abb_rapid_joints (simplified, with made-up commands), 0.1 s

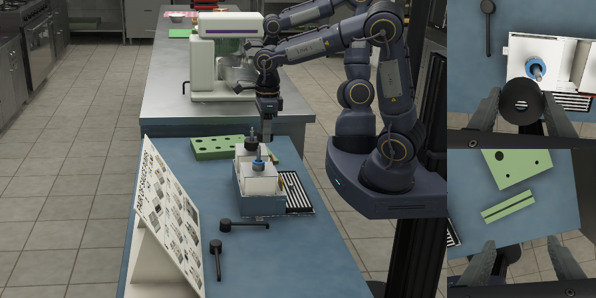R joints 4 -2 -8 108 -21 71 4, 341 -348 270, 0 0 -100, -17 -98 0, 61. L joints -37 23 -18 97 -13 68 26, 428 105 258, 0 1 -100, 0 -100 -1, 48. Torso joints 529. Base. Camera 668 1473 820, -8 -91 -40, -100 8 1
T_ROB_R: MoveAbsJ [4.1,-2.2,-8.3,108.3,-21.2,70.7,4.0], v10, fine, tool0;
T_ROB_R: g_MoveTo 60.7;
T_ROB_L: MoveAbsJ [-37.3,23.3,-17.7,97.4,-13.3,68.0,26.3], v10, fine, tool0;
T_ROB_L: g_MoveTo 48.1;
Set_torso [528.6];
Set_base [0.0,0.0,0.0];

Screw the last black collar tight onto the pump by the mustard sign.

T_ROB_L: MoveAbsJ [-38.1,26.8,-16.7,93.9,-12.3,68.6,27.7], v200, fine, tool0;
T_ROB_L: g_MoveTo 34.7;
